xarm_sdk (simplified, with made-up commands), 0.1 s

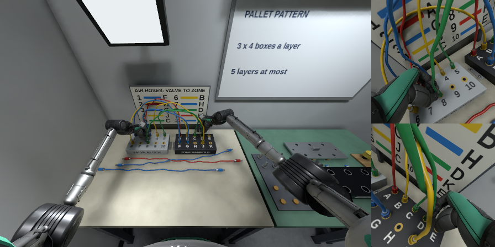R 638 -107 85, -5 18 -98, 98 22 0, 1, tips 14 36 124, 24 53 126, 7 50 125, -10 41 61, -22 40 55. L 575 229 85, -2 -19 -98, -100 8 1, 0, tips 14 -38 124, 24 -55 126, 6 -51 125, -10 -41 61, -22 -40 55. Base. Head 0 40. Camera 91 0 617, 76 0 -65, 0 -100 0
right.set_servo_cartesian([637.7, -107.0, 85.1, -179.7, -10.8, 102.5])
right.set_gripper_position(7)
right.move_thumb(14.4, 36.0, 123.9)
right.move_index(24.2, 53.4, 126.2)
right.move_middle(6.6, 50.2, 124.8)
right.move_ring(-9.7, 40.9, 60.7)
right.move_little(-21.8, 40.2, 55.2)
left.set_servo_cartesian([575.1, 229.3, 85.1, 179.7, -11.0, -94.2])
left.set_gripper_position(0)
left.move_thumb(13.7, -38.3, 124.1)
left.move_index(24.2, -55.0, 125.9)
left.move_middle(5.9, -51.1, 124.6)
left.move_ring(-10.2, -41.4, 60.8)
left.move_little(-21.8, -40.5, 54.9)
base.move(0.0, 0.0, 0.0)
head.move(0.0, 40.1)

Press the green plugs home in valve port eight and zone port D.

right.set_servo_cartesian([638.1, -112.7, 89.8, -179.7, -10.8, 100.2])
right.set_gripper_position(54)
right.move_thumb(15.4, 33.6, 124.3)
right.move_index(24.2, 59.4, 126.2)
right.move_middle(6.6, 58.7, 125.3)
right.move_ring(-9.7, 40.9, 62.2)
right.move_little(-20.8, 40.2, 56.5)
left.set_servo_cartesian([575.4, 235.0, 90.4, 179.7, -11.0, -94.2])
left.set_gripper_position(50)
left.move_thumb(15.2, -34.3, 124.1)
left.move_index(24.2, -58.9, 125.9)
left.move_middle(5.9, -59.2, 125.6)
left.move_ring(-10.2, -40.4, 63.2)
left.move_little(-21.3, -40.0, 56.3)
